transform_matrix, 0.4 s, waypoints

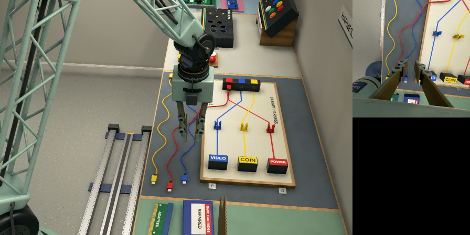R 466 -429 105, 2 -1 -100, 0 -100 1, 26. Base. Camera -484 -444 978, 76 5 -65, 8 -100 1
matrix: 1.000 -0.001 0.022 0.466 -0.001 -1.000 -0.009 -0.429 0.022 0.009 -1.000 0.105; gripper: 0.026
base: 0.000 0.000 0.000

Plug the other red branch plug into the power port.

matrix: 1.000 -0.001 0.003 0.330 -0.001 -1.000 -0.001 -0.375 0.003 0.001 -1.000 0.074
